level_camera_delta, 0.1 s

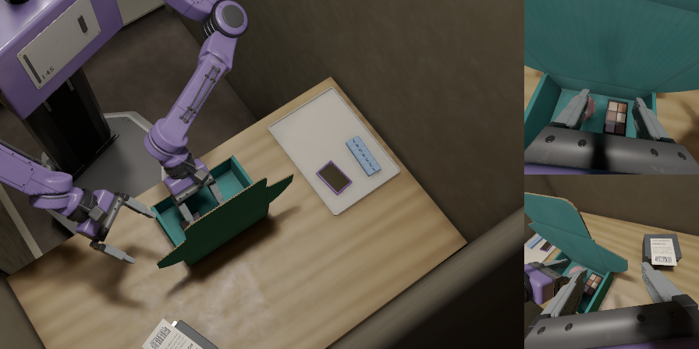R -212 1288 336, 74 61 -28, -35 0 -94, 94. L -77 1398 421, 41 71 -57, -81 0 -58, 71. Base. Camera 1527, 3 94 35, 100 -4 0

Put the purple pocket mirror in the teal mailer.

R501500501500500500500 L559496539499497499500 B500500500
